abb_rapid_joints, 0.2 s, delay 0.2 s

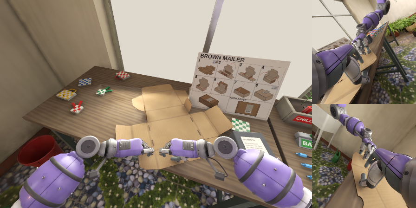R joints 33 45 -38 109 97 -42 -67, 367 -49 17, 9 46 -88, 17 87 47, 13, tips 17 27 106, 17 67 108, 6 43 73, -10 40 66. L joints 27 35 -26 108 89 -55 -67, 370 40 16, 8 -46 -88, -14 87 -47, 15, tips 17 -26 107, 17 -68 107, 6 -44 74, -10 -40 66. Torso joints 445. Base. Head -1 45. Camera 162 -1 531, 71 -1 -71, -1 -100 0
T_ROB_R: MoveAbsJ [32.7,45.5,-38.1,109.4,97.1,-42.5,-67.4], vmax, fine, tool0;
T_ROB_R: g_MoveTo 12.9;
T_ROB_R: Set_thumb [17.0,27.3,106.1];
T_ROB_R: Set_index [17.2,67.1,107.8];
T_ROB_R: Set_middle [6.2,43.3,73.4];
T_ROB_R: Set_ring [-10.0,40.3,65.6];
T_ROB_L: MoveAbsJ [27.1,34.8,-26.0,108.0,88.8,-55.3,-67.1], vmax, fine, tool0;
T_ROB_L: g_MoveTo 14.8;
T_ROB_L: Set_thumb [17.2,-25.7,106.6];
T_ROB_L: Set_index [17.4,-67.5,107.4];
T_ROB_L: Set_middle [6.3,-43.6,74.0];
T_ROB_L: Set_ring [-10.1,-40.3,65.9];
Set_torso [444.6];
Set_base [0.0,0.0,0.0];
Set_head [-0.6,44.9];

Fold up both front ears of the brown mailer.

T_ROB_R: MoveAbsJ [39.4,48.7,-34.6,101.5,107.4,-58.2,-76.4], vmax, fine, tool0;
T_ROB_R: g_MoveTo 14.5;
T_ROB_R: Set_thumb [17.0,26.1,106.4];
T_ROB_R: Set_index [16.9,68.1,108.1];
T_ROB_R: Set_middle [6.1,43.3,73.9];
T_ROB_R: Set_ring [-10.0,40.4,65.9];
T_ROB_L: MoveAbsJ [36.6,30.6,-32.5,113.2,71.5,-57.6,-44.1], vmax, fine, tool0;
T_ROB_L: g_MoveTo 29.3;
T_ROB_L: Set_thumb [15.7,-14.3,108.1];
T_ROB_L: Set_index [15.8,-78.9,109.9];
T_ROB_L: Set_middle [6.3,-43.4,74.2];
T_ROB_L: Set_ring [-10.1,-40.3,66.0];
